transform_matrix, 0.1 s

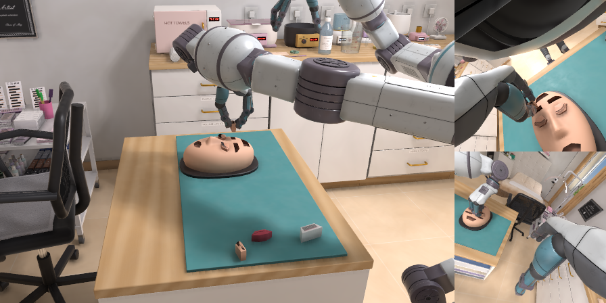R 515 -587 1157, 0 0 -100, 100 0 0, 119, tips 21 -14 152, 30 130 154, 6 130 155. L 728 -274 933, 1 0 -100, 100 8 1, 8, tips 21 -43 153, 30 -72 154, 5 -70 155. Base. Camera 733 819 1371, 1 -90 -44, -100 -1 0
right matrix: 0.000 1.000 0.000 0.515 1.000 0.000 0.000 -0.587 0.000 0.000 -1.000 1.157; gripper: 0.119; thumb: 0.021 -0.014 0.152; index: 0.030 0.130 0.154; middle: 0.006 0.130 0.155
left matrix: -0.081 0.997 0.008 0.728 0.997 0.081 -0.002 -0.274 -0.003 0.008 -1.000 0.933; gripper: 0.008; thumb: 0.021 -0.043 0.153; index: 0.030 -0.072 0.154; middle: 0.005 -0.070 0.155
base: 0.000 0.000 0.000

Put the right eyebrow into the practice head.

left matrix: -0.082 0.997 0.008 0.729 0.997 0.082 -0.002 -0.273 -0.003 0.008 -1.000 0.931; gripper: 0.000; thumb: 0.022 -0.054 0.149; index: 0.030 -0.065 0.152; middle: 0.006 -0.066 0.153
